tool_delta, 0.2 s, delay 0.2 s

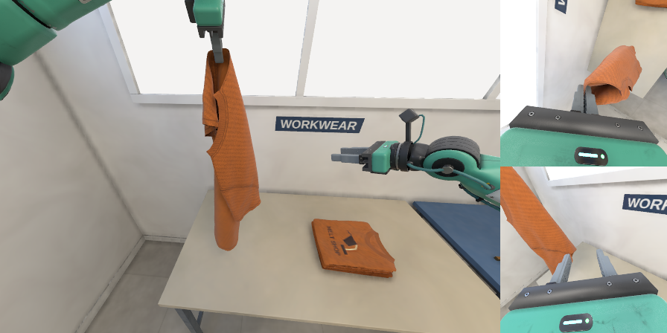R 269 243 433, -62 35 70, 75 1 66, 50. L -78 -2 500, -1 82 58, 2 58 -82, 2. Base. Head -2 33. Camera 885, 0 55 83, 100 0 0

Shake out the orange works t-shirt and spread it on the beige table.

R500500499500500500500 L500457437500500500498
